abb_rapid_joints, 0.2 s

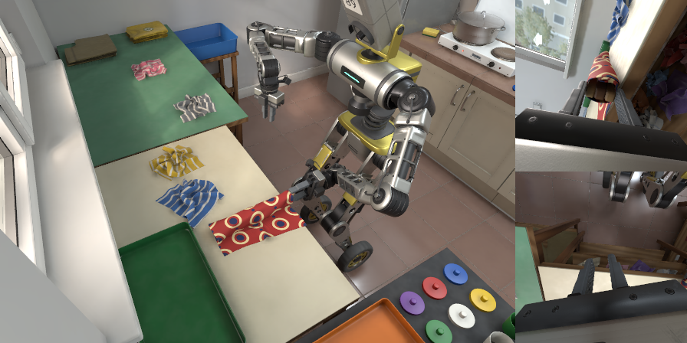R joints 86 58 -87 133 88 -91 54, 319 -191 132, 0 1 -100, -35 94 1, 24. L joints 48 34 -118 111 -53 -101 -148, 404 127 29, 100 2 0, 1 -11 -99, 48. Torso joints 374. Base. Camera 868 727 919, -33 -61 -72, -88 48 0
T_ROB_R: MoveAbsJ [86.0,58.2,-87.4,132.8,88.1,-90.6,54.2], vmax, fine, tool0;
T_ROB_R: g_MoveTo 24.2;
T_ROB_L: MoveAbsJ [47.7,33.6,-117.7,110.9,-52.5,-101.2,-147.9], vmax, fine, tool0;
T_ROB_L: g_MoveTo 47.7;
Set_torso [374.4];
Set_base [0.0,0.0,0.0];

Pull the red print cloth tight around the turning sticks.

T_ROB_R: MoveAbsJ [86.0,58.2,-87.4,132.7,88.1,-90.6,54.2], vmax, fine, tool0;
T_ROB_L: MoveAbsJ [46.3,35.0,-115.8,111.4,-53.5,-99.6,-139.1], vmax, fine, tool0;
T_ROB_L: g_MoveTo 38.4;
